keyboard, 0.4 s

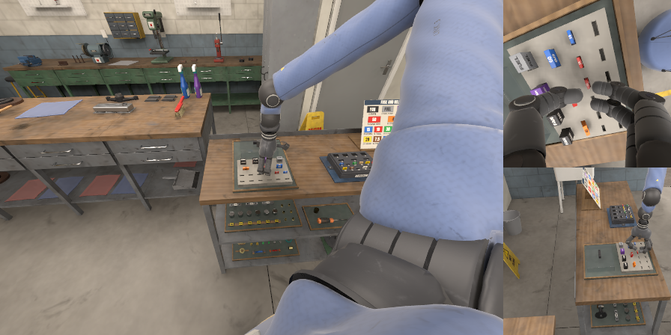R 71 554 640, 1 100 5, -30 5 -95, 12, tips 0 -18 158, 15 17 160, -15 16 160. Base. Head -37 40. Camera 612, 0 65 76, 100 0 0

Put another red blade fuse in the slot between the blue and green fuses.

> f5
